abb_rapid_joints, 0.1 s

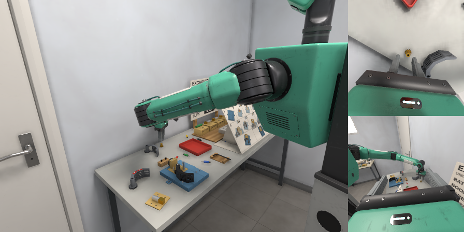R joints 51 45 -34 99 -44 66 -61, 582 -147 435, -7 100 -7, 100 7 5, 110. L joints 66 39 -78 71 -111 79 -101, 703 319 56, 6 6 -100, -72 69 0, 33. Torso joints 704. Base. Camera -344 689 546, 87 -39 -30, -42 -91 -5
T_ROB_R: MoveAbsJ [50.5,45.1,-33.9,98.8,-43.9,65.7,-61.3], vmax, fine, tool0;
T_ROB_R: g_MoveTo 110.0;
T_ROB_L: MoveAbsJ [65.7,38.6,-78.4,71.1,-111.4,79.0,-101.1], vmax, fine, tool0;
T_ROB_L: g_MoveTo 33.3;
Set_torso [704.3];
Set_base [0.0,0.0,0.0];

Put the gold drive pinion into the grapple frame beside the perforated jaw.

T_ROB_R: MoveAbsJ [50.5,45.1,-33.9,98.7,-43.9,65.7,-61.3], vmax, fine, tool0;
T_ROB_L: MoveAbsJ [65.5,38.6,-78.5,71.1,-111.8,78.5,-100.8], vmax, fine, tool0;
Set_base [-0.1,-0.2,0.0];
